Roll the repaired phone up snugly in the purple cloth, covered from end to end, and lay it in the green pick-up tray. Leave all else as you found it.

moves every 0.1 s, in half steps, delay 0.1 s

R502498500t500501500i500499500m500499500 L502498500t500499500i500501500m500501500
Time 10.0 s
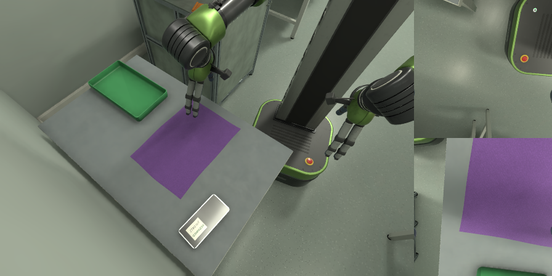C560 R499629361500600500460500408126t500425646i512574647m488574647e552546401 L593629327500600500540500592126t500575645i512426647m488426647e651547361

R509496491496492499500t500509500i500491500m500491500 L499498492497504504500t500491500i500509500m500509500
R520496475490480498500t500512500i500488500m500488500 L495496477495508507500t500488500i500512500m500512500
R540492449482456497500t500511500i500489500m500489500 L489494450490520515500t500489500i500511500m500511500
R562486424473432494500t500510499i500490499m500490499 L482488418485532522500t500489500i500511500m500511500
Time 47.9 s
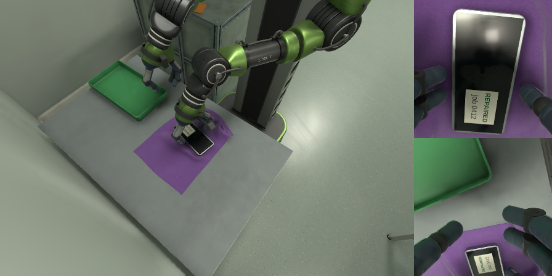C560 R469629371500600500582500557038t500472645i512527646m488527647e507587463 L491649337500600500425500434070t500544645i512457647m488457647e584587383

L500514502
L500512502
hold
hold
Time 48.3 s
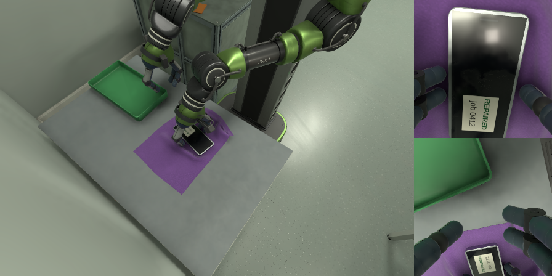C560 R469629371500600500582500557038t500472645i512527646m488527647e507587463 L491650337501600500425501434070t500544645i512457647m488457646e583587383

hold
Lt500495500i500505500m500505500
hold
Lt500495500
Lt500495500i500505500m500505500
Lt500495500m500505500
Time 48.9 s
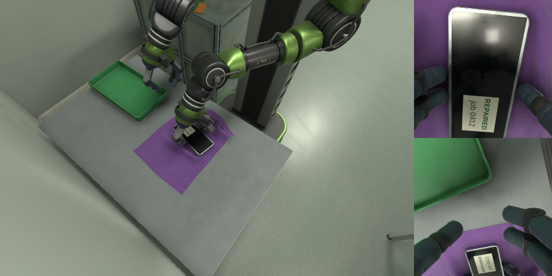C560 R469629371500600500582500557038t500472645i512527646m488527647e507587463 L491650337501600500425501434065t500540645i512458646m488459646e583587382

Lt500495500i500501500
Lt500500501m500505500
hold
Lt500497500i500503500m500502500
Lt500492499i500506500m500506500
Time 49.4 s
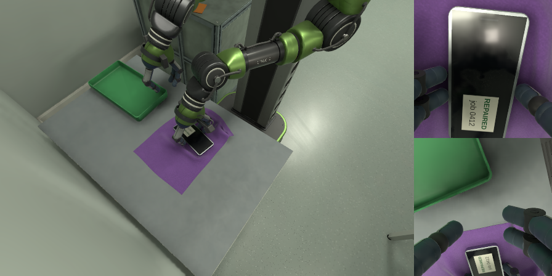C560 R469629371500600500582500557038t500472645i512527646m488527647e507587463 L491650337500600500425500434063t500540646i512458646m488460647e583587383

Lt500487497i500510499m500509499
Lt500486497i500511499m500510499
Li500511499m500511499
Lt500488498m500512499
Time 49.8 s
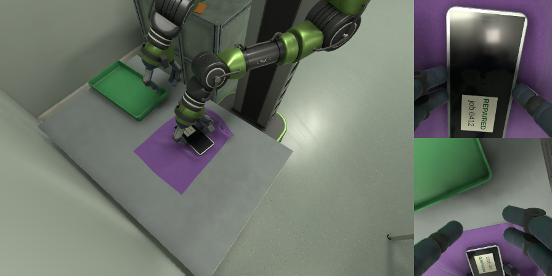C560 R469629371500600500582500557038t500472645i512527646m488527647e507587463 L491650337501600500425501434059t500536645i512459646m488460646e583587382

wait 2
L502496500
L504490503
L505480509500492502500
L507474517500484502500
L509486522500480500500
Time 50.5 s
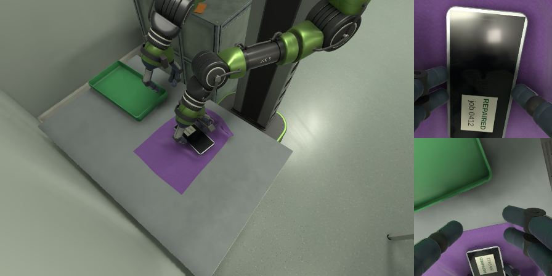C560 R469629371500600500582500557038t500472645i512527646m488527647e507587463 L491649338500600500427500432059t500536645i512460646m488460646e584587383

L509504522500480500500
L506516515500486500500
L503516509
L502510502500498500500
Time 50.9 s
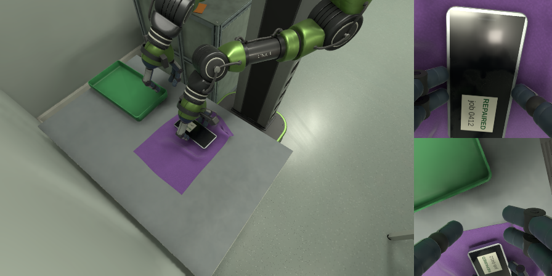C560 R469629371500600500582500557038t500472645i512527646m488527647e507587463 L492649341500600500434500425059t500536645i512460646m488460646e585587384

hold
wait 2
Lt500490499i500509499m500510499
L502498502500498500500t500497500i500504500m500505500
R502500500500502500500 Lt500505500i500499500m500499500
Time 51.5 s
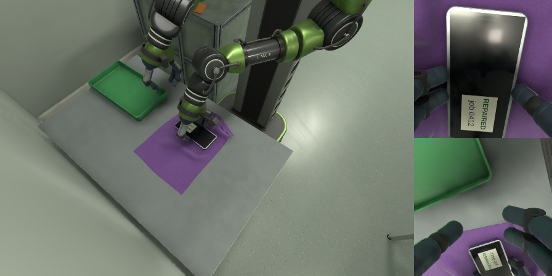C560 R469629371500600500582500557038t500472645i512527646m488527647e507587463 L493650341500600501435500424059t500536645i512460646m488460646e585587384

R504500501 Lt500508500i500497500m500496500
R508502499500500500500 L502488500t500508500i500496500m500496500
R516506498500496500500 L504474501
R533516497500492500500 L516452498t500502500
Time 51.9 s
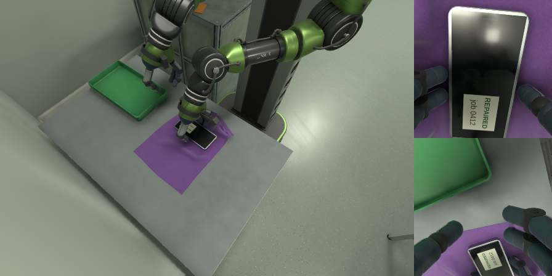C560 R470629371500600500582500557038t500472645i512527646m488527647e507587463 L493649341500600501435500424070t500544645i512457646m488457647e585587384

R547524495500488502500 L535438497500496500500
R562530493500486502500 L568446494500488500500t500499500
R568534492500486500500 L596468492500482500500
R568534492498488500500 L608488492498480500500
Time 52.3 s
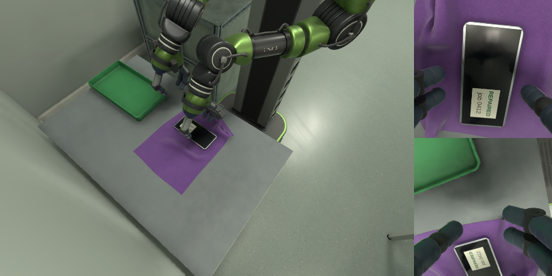C560 R478634370499600501578500562038t500472645i512527646m488527647e506586465 L500640340500600501438500421072t500545645i512456646m488456647e593587387

R560530491498488500500 L604496492498482498500
R545524495500490500500 L580498494498486498500
R531516497 L555498496500490498500
R516508498 L529500498500494500500
